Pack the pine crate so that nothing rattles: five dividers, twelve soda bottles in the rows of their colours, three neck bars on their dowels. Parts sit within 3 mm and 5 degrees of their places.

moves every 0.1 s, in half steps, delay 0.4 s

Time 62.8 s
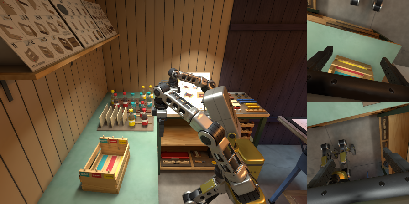C527 R533637512500600500497500600110e597611528 L510633431500600500503500400110e560608389

hold
R500498500 L500498500
R500490500e500490500 L500490500e500490500
R500478500e500478500 L500480500e500476500
R500468500e500468500 L500468500e501466498
R500462500e500462500 L500460500e500462500
R500454500e499458498 L500454500e497462503
R500448500e497456495 L500450500e495466509
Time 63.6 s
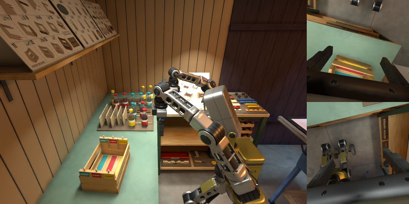C527 R533635512500600500497500600110e597609528 L510630431500600500503500400110e560606389

R500454500e499458498 L500454500e496464505
R500460500e500460500 L500460500e499460502
R500462500e500460500 L500460500e500460500
R500464500e502460501 L500462500e501458498
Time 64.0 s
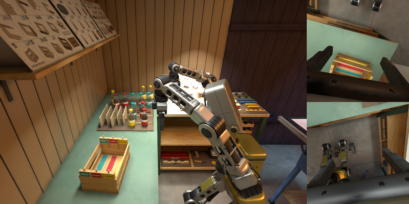C527 R533625512500600500497500600110e597600528 L510620431500600500503500400110e560598390

R500462500e500460500 L500462500e501458498
R500458500e500460500 L500458500e499460502
R500460500e499460502 L500460500e500460500
R500460500e500460500 L500462500e500460500
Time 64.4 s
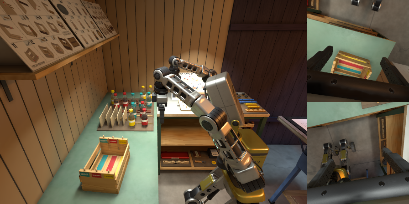C527 R533615512500600500497500600110e597591527 L510610431500600500503500400110e560589390

R500462500e500462500 L500462500e500460500
R500462500e500462500 L500460500e500462500
R500460500e500460500 L500460500e499462502
R500460500e500460500 L500460500e500460500
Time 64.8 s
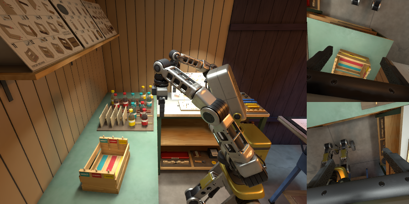C527 R533607512500600500497500600110e597582528 L510602431500600500503500400110e560580390

R500462500e499460502 L500462500e501458498
R500462500e499460502 L500462500e501458498
R500460500e500460500 L500460500e500460500
R500462500e500460500 L500460500e500460500
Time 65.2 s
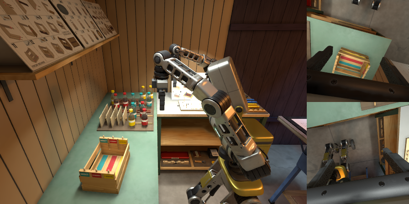C527 R533598512500600500497500600110e597573527 L510593431500600500503500400110e560571390

R500462500e500460500 L500462500e500460500
R500466500e501462502 L500466500e501458496
R500474500e503466505 L500474500e505456491
R500484500e503480505 L500486500e504472495
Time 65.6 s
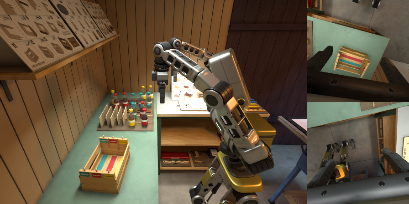C527 R533588512500600500497500600110e597564528 L510583431500600500503500400110e560562390

L500494500e501492498
hold
hold
L500500500
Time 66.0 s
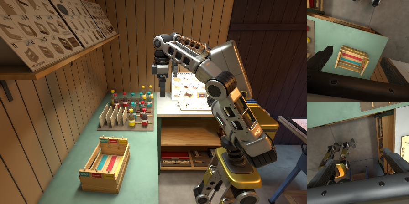C527 R533583512500600500497500600110e597557528 L510579431500600500503500400110e560554389

hold
R500500500 B500500499
B500500495
B500500488
B500500479
B500500471
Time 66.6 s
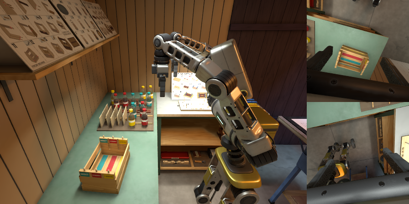C527 R533583512500600500497500600110e597557528 L510579431500600500503500400110e560554389

R501500502 B500500464
B500500458
L501500502 B500500451
B500500445
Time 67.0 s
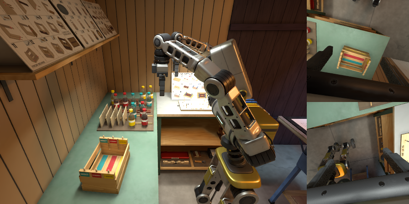C527 R539583517500600500503500600110e604557529 L511579437500600500497500400110e558554392

R502500501 B500500440
B500500435
L500498500 B500500430
B500500426
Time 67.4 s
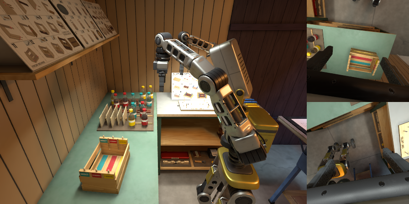C527 R551583525500600500516500599110e619557529 L513579450500600500484500401110e554554400

B500500423
B500500421
B500500420
B500500420
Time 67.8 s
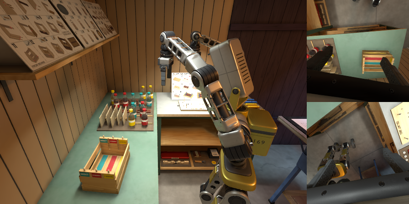C527 R576583536500600500539500592110e641557525 L521579472500600500461500408110e550554413

L500500500 B500500419
B500500420
B500500422
B500500424
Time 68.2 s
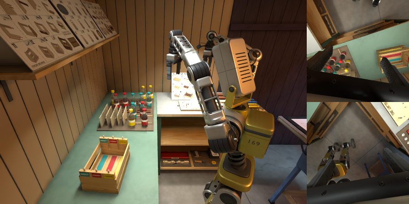C527 R601583541500600500558500582110e665557514 L534579491500600500442500418110e549554429

B500500427
B500500431
B500500435
B500500440
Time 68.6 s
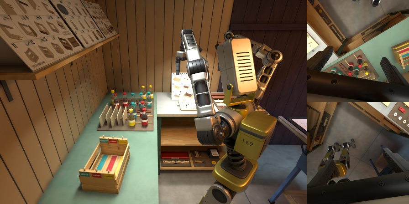C527 R630583540500600500576500565110e685557498 L552579507500600500424500435110e551554444

B500500446
B500500452
B500500459
L498500499 B500500466
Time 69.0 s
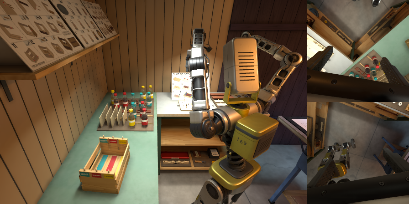C527 R654583533500600500588500547110e698557482 L571579518500600500412500452110e556554455

B500500473
R498498501 B500500480
B500500488
R498500501 L498500499
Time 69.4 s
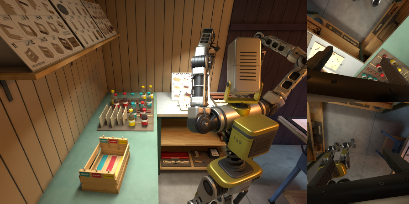C527 R670583526500600500594500533110e705557470 L585579523500600500406500466110e561554462

hold
hold
hold
hold
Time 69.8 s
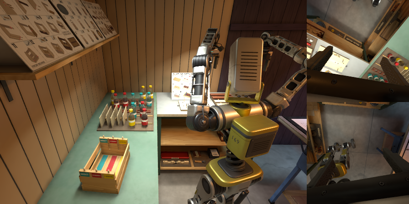C527 R674583523500600500596500530110e706557466 L589579524500600500404500470110e562554464

B501500500
B506500500
B515500500
B525500500
B534500500
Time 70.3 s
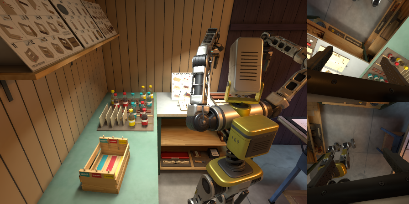C527 R673583524500600500595500530110e706557466 L589579524500600500405500470110e562554464

B542500500
B550500500
B556500500
B561500500
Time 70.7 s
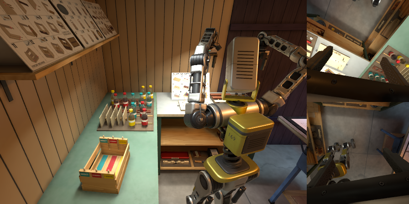C527 R670583533500600500595500530110e703557476 L586579533500600500405500470110e559554474

B564500500
B566500500
B566500500
B566500500
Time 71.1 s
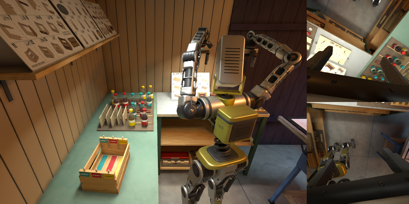C527 R663583556500600500595500530110e696557499 L579579557500600500405500470110e552554497

B564500500
B560500500
B554500500
B547500500
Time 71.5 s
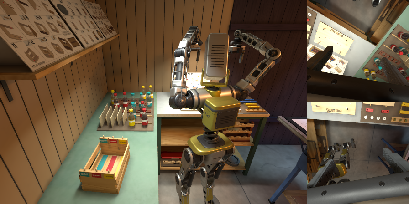C527 R654583585500600500595500530110e687557528 L570579585500600500405500470110e543554525

B540500501
B532500501
B523500500
B514500499
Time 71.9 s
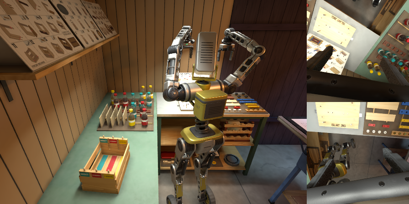C527 R647583609500600500595500530110e680557551 L563579609500600500405500470110e536554549

B505500501
B500500509
B499500522
L498500499 B500500536
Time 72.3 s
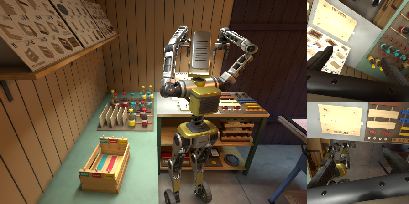C527 R643583619500600500595500530110e677557562 L559579620500600500405500470110e532554559

R497500503 B501500548
L496500501 B501500558
R498500499 B500500565
R498500499 B500500570
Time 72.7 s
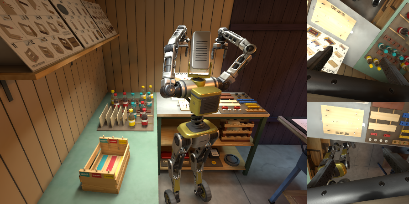C527 R638583622500600500593500536110e674557568 L553579617500600500407500464110e530554556

R498500499 B500500572
B500500572
B500500568
B500500562
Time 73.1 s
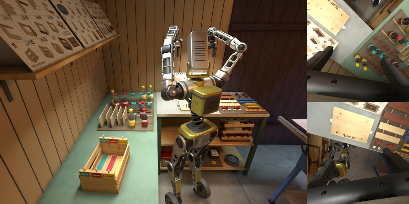C527 R613583633500600500583500556110e663557585 L532579609500600500417500444110e524554545

B500500554
B500500544
R502500501 B500500531
L502500501 B500500518
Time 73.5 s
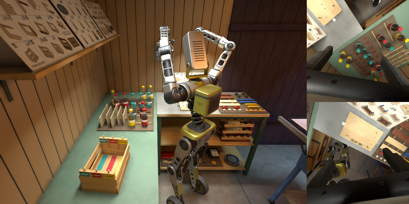C527 R589583637500600500570500571110e647557601 L515579597500600500430500429110e520554533

hold
R504500501 L503500503
hold
L500500500
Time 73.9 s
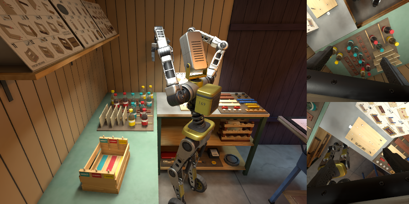C527 R580583637500600500564500577110e639557607 L509579591500600500436500423110e519554526

hold
hold
hold
L487512496501490498460
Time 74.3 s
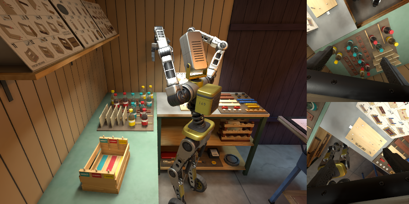C527 R580583637500600500564500577110e639557607 L509579592500600500436500423110e519554527

L471524492501480498460e467494476
L458534486501472496460e451498469
L450540486504466495479e448500464
L448544485503464497500e447504466
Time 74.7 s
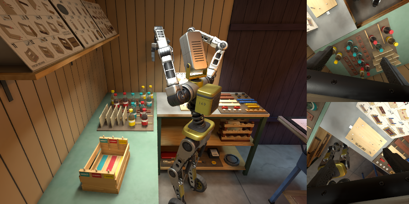C527 R580583637500600500564500577110e639557607 L508580591500600500439500421108e518554525

L449544483501464496500e452506470
L448544485502464494500e456508471
L448544485504464495500e454514472
L446544485503464497500e454516472
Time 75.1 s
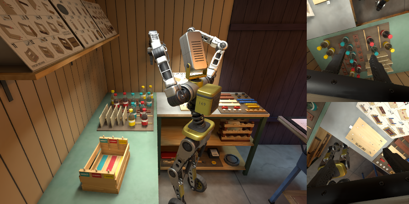C527 R580583637500600500564500577110e639557607 L498588588503600502460503409056e507554518

L446542485501464496500e455520475
L448542485501464496500e457522475
L448544485501464496500e457526475
L448544485503464497500e463522477
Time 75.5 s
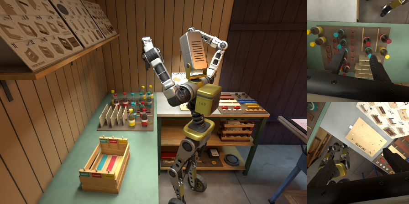C527 R580583637500600500564500577110e639557607 L486598584506600505487506401056e497557512

L448544485504464495500e465524476
L448544485502464494500e462530479
L446544485501464496500e462532479
L446544485503464497500e465532478
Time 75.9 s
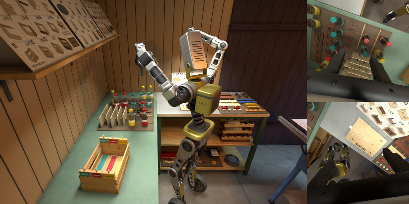C527 R580583637500600500564500577110e639557607 L474608581507599509515508401056e487562507

L446542485503464497500
L446542485501464496500
L446544485501464496500e473532484
L446544485503464497500e473534484
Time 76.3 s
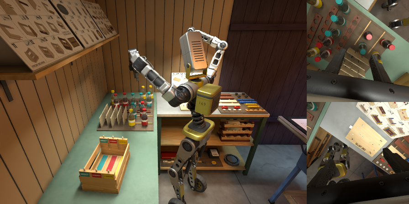C527 R580583637500600500564500577110e639557607 L463618578508599513542508410056e479569502

L446544485504464495500e475534485
L448544485502464494500e477536487
L448544485501464496500e482532491
L446544487503464497500
